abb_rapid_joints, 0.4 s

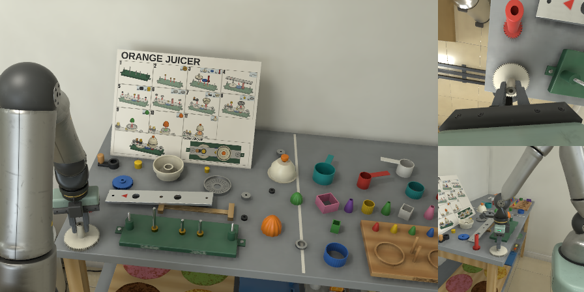R joints 1 20 8 131 -6 28 -4, 409 39 43, 0 0 -100, 26 -96 0, 19. Torso joints 532. Base. Camera -473 -351 990, 81 4 -59, 9 -99 5
MoveAbsJ [0.8,20.5,7.7,131.5,-5.5,28.2,-4.0], vmax, fine, tool0;
g_MoveTo 19.4;
Set_torso [532.1];
Set_base [0.0,0.0,0.0];

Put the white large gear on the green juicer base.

MoveAbsJ [2.9,15.7,8.5,130.3,-3.9,34.2,-6.8], vmax, fine, tool0;
g_MoveTo 15.0;
